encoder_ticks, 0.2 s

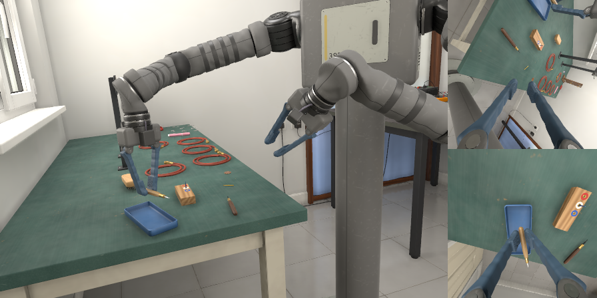R joints 66 56 -75 83 108 -96 -21, 575 -401 78, 4 4 -100, -97 23 -3, 10. L joints 38 15 -51 112 100 -97 -94, 372 -131 157, -18 -71 -68, -17 -66 73, 24. Camera 1142 213 367, -81 -53 -24, -53 85 -8
2804,2684,1192,2991,3273,953,1804,10,2477,2216,1464,3322,3191,948,983,24

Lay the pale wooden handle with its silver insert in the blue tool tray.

2797,2652,1177,2919,3261,950,1858,0,2477,2216,1464,3321,3192,948,983,24
